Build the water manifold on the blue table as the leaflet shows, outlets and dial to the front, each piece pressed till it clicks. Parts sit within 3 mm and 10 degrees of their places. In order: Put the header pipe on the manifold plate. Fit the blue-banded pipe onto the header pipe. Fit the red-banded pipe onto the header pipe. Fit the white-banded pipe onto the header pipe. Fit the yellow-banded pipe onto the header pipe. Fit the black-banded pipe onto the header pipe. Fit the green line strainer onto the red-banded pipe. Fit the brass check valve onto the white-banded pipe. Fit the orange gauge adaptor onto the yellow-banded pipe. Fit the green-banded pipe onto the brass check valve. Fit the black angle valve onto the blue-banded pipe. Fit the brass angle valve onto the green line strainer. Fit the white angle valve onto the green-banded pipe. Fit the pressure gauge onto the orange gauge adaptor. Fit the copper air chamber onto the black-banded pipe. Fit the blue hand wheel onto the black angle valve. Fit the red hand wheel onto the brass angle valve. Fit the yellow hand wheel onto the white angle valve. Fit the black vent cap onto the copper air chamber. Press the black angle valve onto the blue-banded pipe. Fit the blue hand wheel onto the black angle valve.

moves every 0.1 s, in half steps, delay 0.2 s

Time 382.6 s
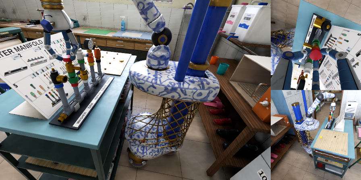C535 R438543363501600499406502535031t500476646i520511646m480511646e487470428

R500514500t500527486i470480478m530480479
R500516500
R500520500m530480479
R500520500i471482480m528481481
R500524500i470484480m531483480
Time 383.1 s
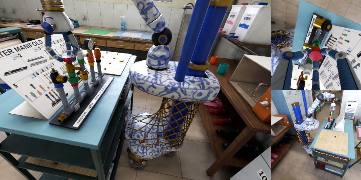C535 R438545364501600499406501535029t500476646i519510645m481510645e487470428

hold
R500522500
Re489510507
hold
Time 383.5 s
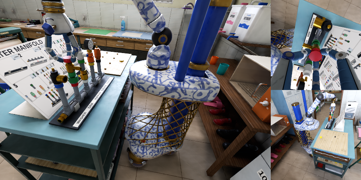C535 R438545364501600499406501535028t500476645i519511645m482511644e487470427

hold
hold
R497518501
R497512501
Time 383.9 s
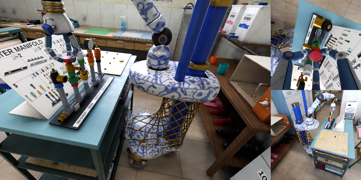C535 R438545364501600499406501535028t500477645i519511645m482511644e486471428

R497510501
R498508499
hold
hold
R499504502t500524488i472484482m528483482
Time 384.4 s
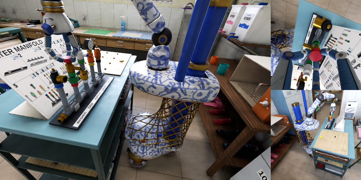C535 R438545364501600499406501535029t500476645i519511645m482511644e486471428

R499502502t500521490i475486485m525485485
R499500502t500519491i477487487m523486487
R499498502t500518492i479488488m521487488
Rt500517492i480489489m520488489
Rt500517493i481490490m519489490
Rt500516493
Ri482490491m518490491
Rt500512496i486493494m514492494
Rt500504498i495497498m505497498
R500502500t500499500i500500499m499500500
R500500500i501501500m499501500
R499494502t500499500i501501500m499501500
R501472503t500498500i501501500m499501500
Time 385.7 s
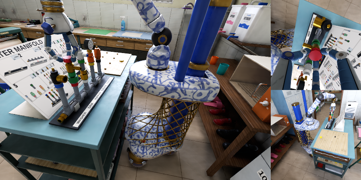C535 R438545364501600499406501535032t500474646i521511646m480511645e486471428

R506448507t500495500i505503500m495503500
R528436523t500489500i511507501m489506501
R550442544500498500500t500489500i511507501m488507501
R563468566500496500500m491505501
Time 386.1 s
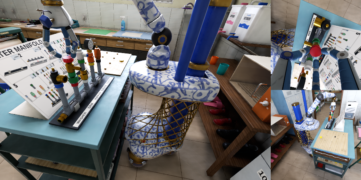C535 R438539364501600499406501535038t500471647i524513646m478513645e488469428

R567494578i504503500m495503500e596452541
R563516583501498498500m497501500
R558528587501496498500
R553536588
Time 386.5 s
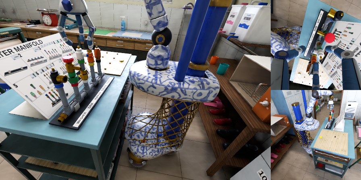C535 R451531377500600498406501533062t500460647i534519647m467520646e507459436

R548542590501498496500
R542546590
R538546593503496499500
R532544593
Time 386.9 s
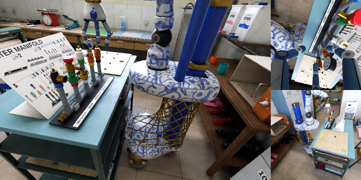C535 R462539396501600498405501531064t500460647i535520647m465520646e533452428

R527546595500496500500
R521548595500496500500
R516548595502496501500
R512548596
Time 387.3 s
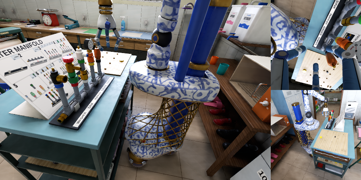C535 R469549416501600498404501529064t500460647i535520647m465520646e543453418

R512548596503496499500
R509548597503496499500
R507548596504496501500
R508548595502496501500
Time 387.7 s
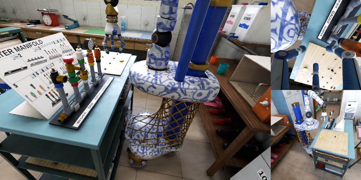C535 R472560437501600498404501526064t500460647i535520647m465520646e538452424

R508548595502496501500
R507548598
R507546598504496501500
R505548598
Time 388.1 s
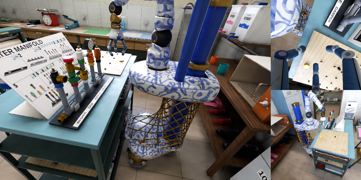C535 R475570458500600498403501524064t500460647i535520647m465520646e530452438

R505548596502496501500e476526589
R505548596e481530587
R504546593502496501500e484532579
R502542582
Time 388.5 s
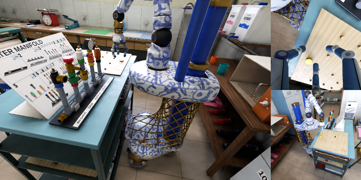C535 R476581479500600499402500522064t500460647i535520647m465520646e524456456

R502534569
R502526554
R501520539
R501512522
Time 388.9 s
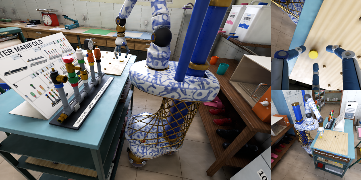C535 R478589497500600499402500520064t500460647i535520647m465520646e521463471

hold
hold
hold
hold
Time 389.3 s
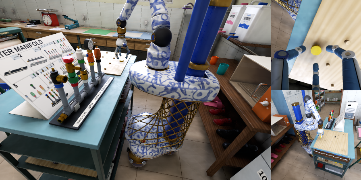C535 R478592502500600499402500520064t500460647i535520647m465520646e521466475

R498510499t500505500i496498500m504498500
R498522499
R500526500t500505500i496497500m504498500
R500522500t500505500i496497500m504498500
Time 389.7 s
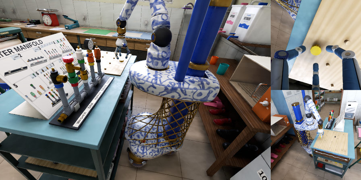C535 R478593502500600500402500520063t500461647i534520647m466519646e520466476

R500516500t500505500i496497500m504498500
R500510500t500505500i495498500m504498500
Rt500505500i495498500m504498500
Rt500505500i495498500m504498500
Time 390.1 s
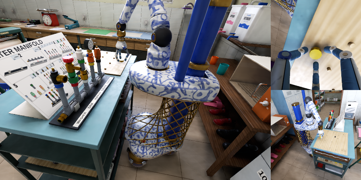C535 R478598502500600500402500520050t500468647i529516647m471517646e518468478

R500500500t500505500i496497500m504498500
Rt500505500i496497500m504498500
Rt500505500i496497500m504498500
Rt500499500i499500500m504498500
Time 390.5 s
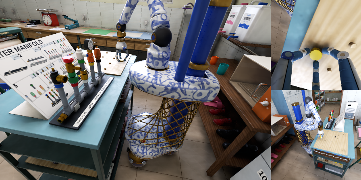C535 R478599502500600500402500520038t500474647i524514647m475514646e517469479

Rt500507497i490494496m509494496
Rt500516493i480489490m518489491
Rt500522489i473485483m525485484
Ri474485484m525486485
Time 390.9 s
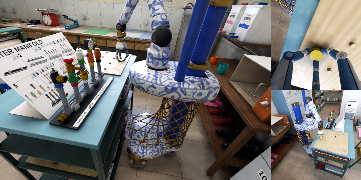C535 R478599502500600500402500520034t500476647i522512647m478513647e517469479

R500496500t500520490
R499472497i475486485
R497448490
R492430469500498500500
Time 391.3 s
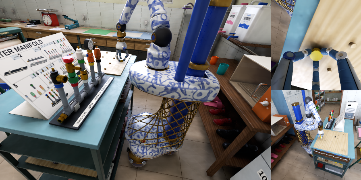C535 R478598502500600500402500520031t500478646i521511646m478513646e517469478

R485422448500496500500
R480426431500494500500
R478432422500494500500
R475436418498494499500
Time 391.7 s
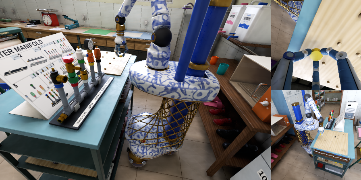C535 R476584496500600500402500519031t500478646i521511646m478513646e522461467

R475438416498494499500
R475440416498494499500
R476440415498494499500
R474440414498494499500
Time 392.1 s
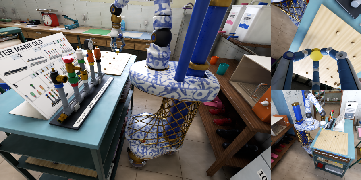C535 R471570478500600501401500514031t500478646i521511646m478513646e527454450

R474440414498494499500
R474440414497494501500
R473440416497494501500
R474440414498494499500
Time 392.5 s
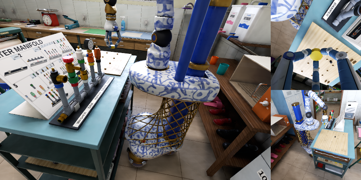C535 R466557459500600501400500510031t500478646i521511646m478513646e531452436

R474440414498494499500
R474440414498494499500
R474442414498494499500
R475442412498494499500
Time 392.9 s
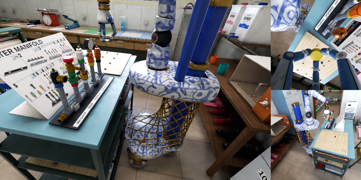C535 R460544441500600501400500505031t500478646i521511646m478513646e535452429

R473444411497494501500
R473448411497494501500
R471450411498494499500
R470458408500494500500e437510549
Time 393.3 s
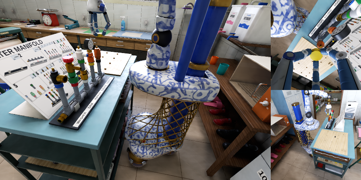C535 R455531422500600500400500501031t500478646i521511646m478513646e534452429

R468464407500494500500i474487486m525485485
R467470409497494501500
R468480412
R474494425498498499500
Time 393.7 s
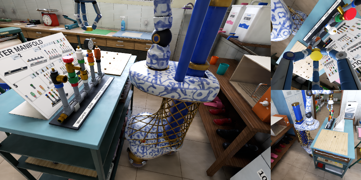C535 R449522402500600501400500496031t500478646i520512646m478513646e521454438

R481508440500498500500
R490518464499498502500
R495522483
R499514497
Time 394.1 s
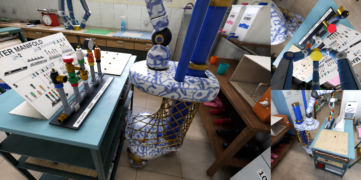C535 R443520385501600500400501494031t500478646i520512646m478512646e505459437

hold
R500500500
R500500500
hold
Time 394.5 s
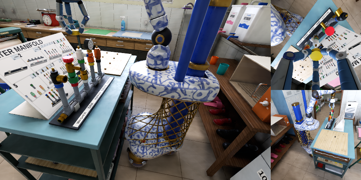C535 R442523383500600500400500494031t500478646i520512646m478512646e503460437

hold
R503516499502500501500
R503534497504502501500t500519491i475486485m526486484
R504540495
R503538497501502503500
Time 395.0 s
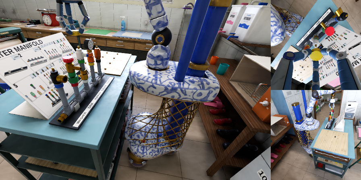C535 R442524383500600500400500494031t500478646i520512646m478512646e503460437

R500532500
R500526500
R500522500
R500518500
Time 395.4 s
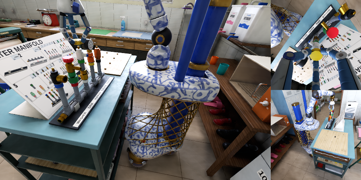C535 R443533382499600502400499495031t500478646i521512646m479513646e503460436

hold
R500502500
hold
hold
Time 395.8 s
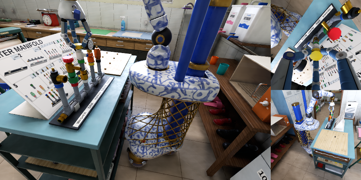C535 R443537382499600502400499495031t500478646i521512646m479513646e502461436

R500506500t500524487i469484480m531482479e493504506
R500514500t500525487i468483479m532482478
R500518500
R500520500
R500522500
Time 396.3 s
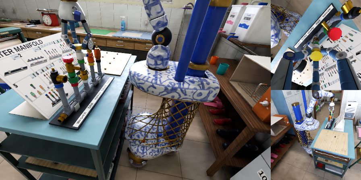C535 R443538382498600502400498495030t500479645i520511646m479512645e501461437

R500524500t500524487i468482479m530482481
R500524500
hold
hold
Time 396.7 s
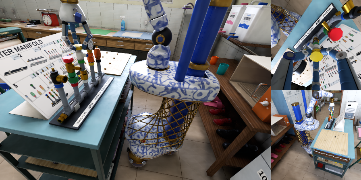C535 R443539382498600501400498495029t500479645i520511645m480512644e501461437

R499518502
R499512502
R499510502
R499508502
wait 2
R500504500t500521489i472484482m527484484
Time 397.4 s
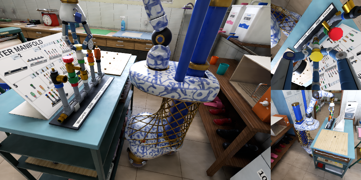C535 R443539383498600502400498495029t500479645i521511645m479512645e501461437

R500502500t500519491i474486485m524486487
R500500500t500517492i476487487m522487488
R500498500t500516493i478488489m520488490
Rt500514494i481491491m517490492
Rt500510496i486493494m513493495
Rm512493495
Ri486494494
Rt500508497i489495496m509495497
R500502500t500503499i496498499m503498499
Rt500499500i501500500m500501500
Rt500499500m499500500
R500498500t500498500i501501500m499501500
R502486501t500498500i502501500m498501500
R500474500t500496500i504502500m497502500
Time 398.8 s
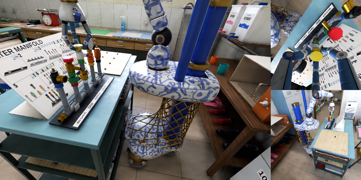C535 R443538383498600502400498495034t500476646i523512647m477513646e501461437

R500466500
R500466500t500497500i502502500m499501500
R500478500t500497500
Rm500500501
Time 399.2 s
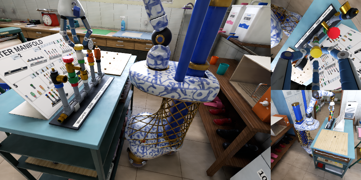C535 R443534383499600502400499495041t500472646i526513647m474514646e503461437

Ri500501500m499501501
hold
R500494500
R500474500
R500450500
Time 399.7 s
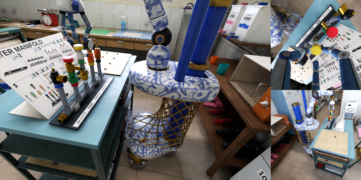C535 R443531383499600502400499495045t500469646i527515647m473515647e503460437

R500428500
R500414500
R500414500e494502493
R499430502
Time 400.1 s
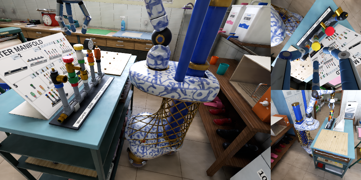C535 R443521383498600501400498495045t500469646i527515647m473516647e505459436

R499460502
hold
hold
hold
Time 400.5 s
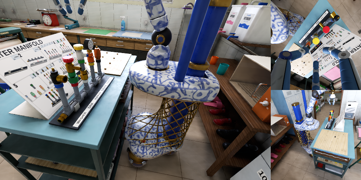C535 R443506383498600501400498495045t500469646i527515647m473516647e504460434

hold
R498500506501498498500
R490502516501494498500
R479504533501490498500e498500506
R471506549501484498500e500500506
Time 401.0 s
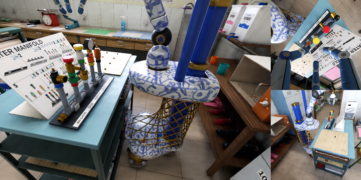C535 R443506383499600502400499495045t500469646i527515647m473516647e503460434

R465508566499478496500e498500510
R461510584498474495500e498502512
R457510601498470495500e499502515
R460508615499466496500e498502516
